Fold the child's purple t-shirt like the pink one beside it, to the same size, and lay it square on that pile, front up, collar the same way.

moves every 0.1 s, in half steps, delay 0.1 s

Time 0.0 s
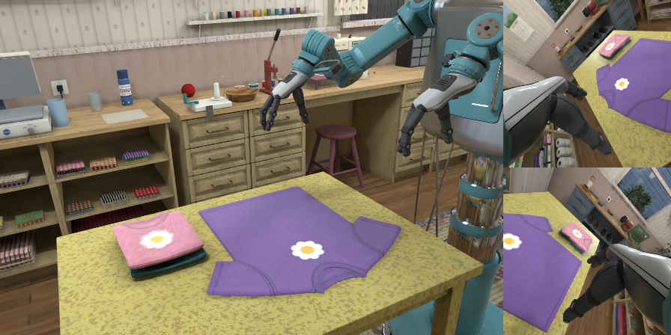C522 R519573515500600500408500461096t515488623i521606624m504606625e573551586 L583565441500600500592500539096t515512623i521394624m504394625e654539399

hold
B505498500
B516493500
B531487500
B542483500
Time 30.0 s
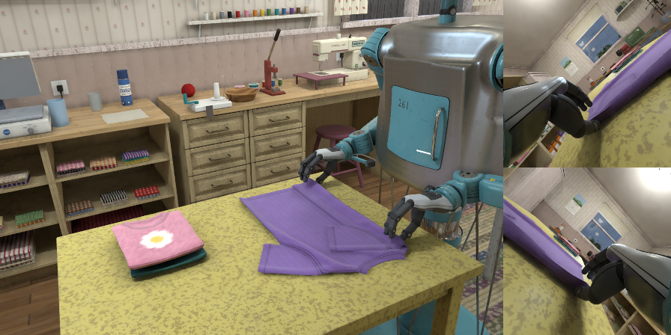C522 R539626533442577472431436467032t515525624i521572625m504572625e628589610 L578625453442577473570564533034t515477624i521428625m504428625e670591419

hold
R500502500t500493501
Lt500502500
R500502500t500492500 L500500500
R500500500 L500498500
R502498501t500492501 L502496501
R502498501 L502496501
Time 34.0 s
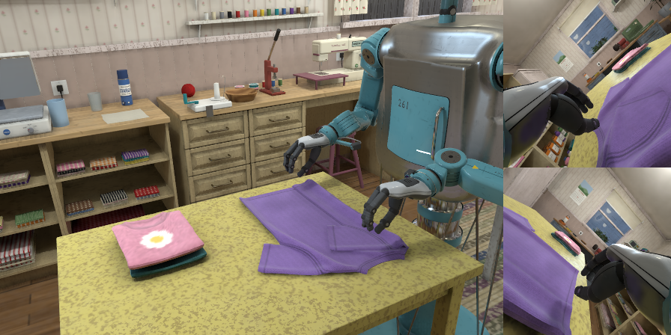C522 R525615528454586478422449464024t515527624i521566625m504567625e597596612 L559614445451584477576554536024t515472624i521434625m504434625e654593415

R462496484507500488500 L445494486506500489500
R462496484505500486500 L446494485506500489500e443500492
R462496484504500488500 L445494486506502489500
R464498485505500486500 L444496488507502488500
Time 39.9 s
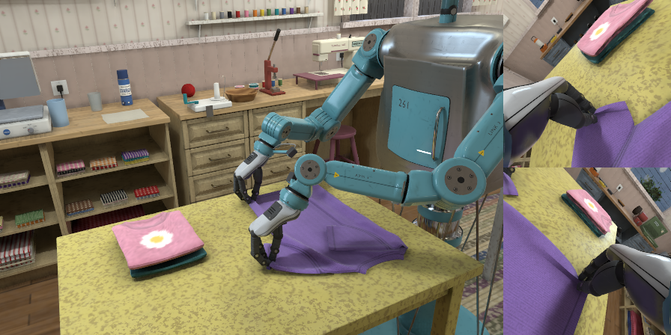C522 R492628513501600501409501459001t515537625i521553626m504553626e555596581 L502629439501600500591499542000t514463625i521449626m504449625e595584431

Rt500503499i500496499m500498499 Lt501492497i499505498m500501499
R500508500t501515496i499491497m500497498 L502508497t503480493i498513495m500503498
Rt502526490i498485493m501494496 L502508497t504470487i497519491m500506496
Rt504533485i498480490m501491495 Lt505467485i497522489m501507496
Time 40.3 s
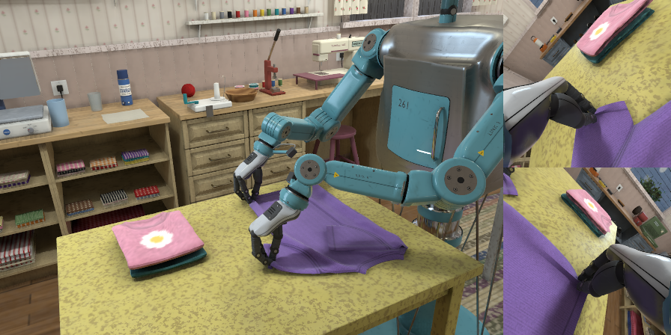C522 R492629513501600501409501459000t515538625i521551626m504550625e555596581 L502629439502600500591498542000t514461625i521449626m504452624e595584431

Ri498479490
hold
hold
hold
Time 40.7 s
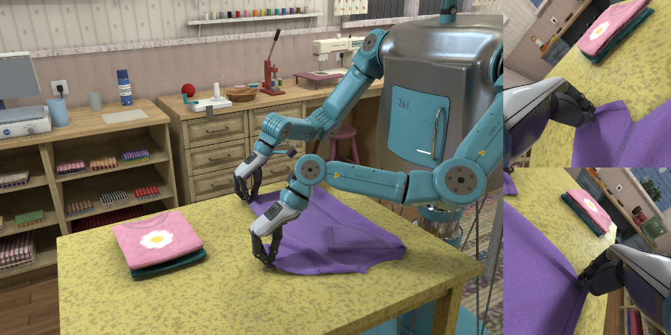C522 R492629513501600501409501459000t515540624i522551626m504550625e555596581 L502629439502600500591498542000t514459624i523450626m506455623e595584430

hold
R500504500 L500502497500500500500
R500502500500500500500 L501496498500500503500
R502498501498500503500 L501488498499500504500
R502496501498500506500 L503480500498500506500
R502492501498500506500 L506474502497500508500
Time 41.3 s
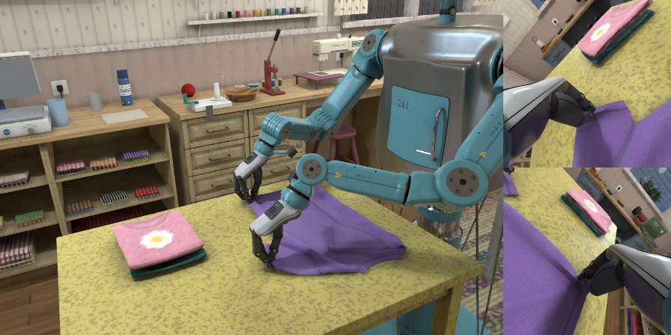C522 R492628513500600500409500459000t515540624i522551626m504550625e555596581 L502628439500600500591500542000t514459624i523450626m506454623e596584430

R504490501497500508500 L506470505497500508500
R506488502496500509500 L511468506496500509500
R505488504494500511500 L515464506494500511500
R506488505494500511500 L521464508496500509500
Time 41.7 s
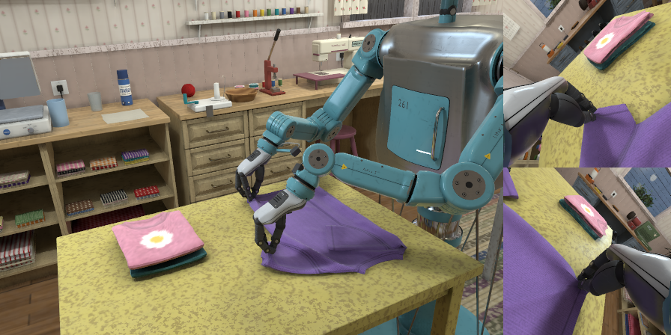C522 R492626513494600497409493459000t515540624i522551626m504550625e558597584 L504620440493600497591508541000t514458624i523449626m506454623e599586427

R508488503496500512500 L524466511496500509500
R509488504496500512500 L526466512494500511500
R512488504494500511500 L530468513494500511500
R511490506494500511500 L535472514494500511500
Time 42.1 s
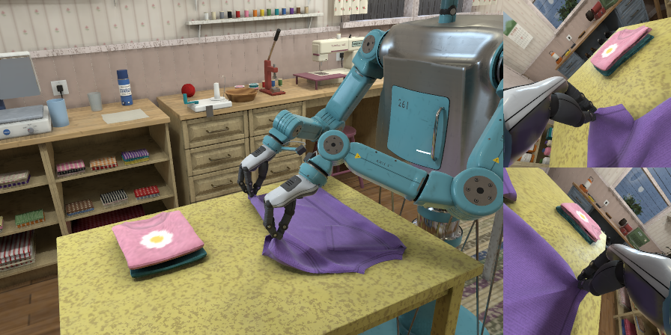C522 R494623514485599493410483459000t515540624i522550626m504550625e562598588 L509612442484599493590517541000t514458624i523449626m506454623e604588425

R512492507496500512500 L538474516496500512500
R514492505496500512500 L540476517497500510500e527510488
R514494505494500511500 L541480519496500509500e526508489
R515494506494500511500 L544482518494500511500e528512493
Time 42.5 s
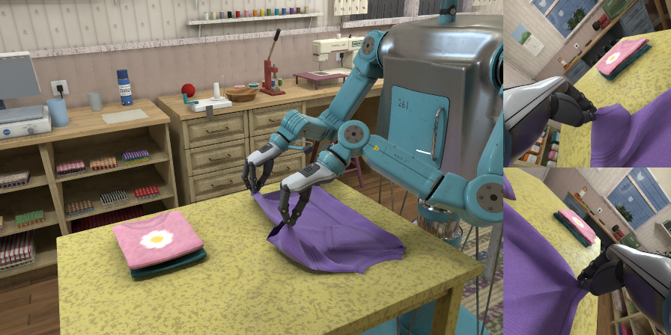C522 R496621515477597490412475460000t515540624i522550626m504550625e565599590 L516607445477597490588525540000t514458624i523449626m506454623e609590423

R515494506496500512500 L546486519494500511500e531516496
R515496506496500512500 L546490519494500511500e531514496
R515498506494500511500 L546494519494500511500
R517500508494500511500 L547498521496500509500
